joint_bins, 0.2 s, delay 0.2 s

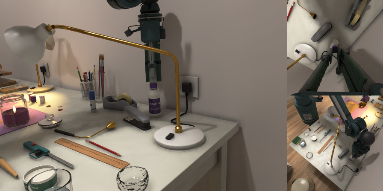R joints -30 45 124 0 90 41, 871 494 164, 0 0 -100, 18 98 0, 18. Torso joints 168. Camera 767 -472 363, 6 96 -27, 99 -8 -6

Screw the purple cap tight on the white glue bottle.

128 131 132 128 128 140 28 128
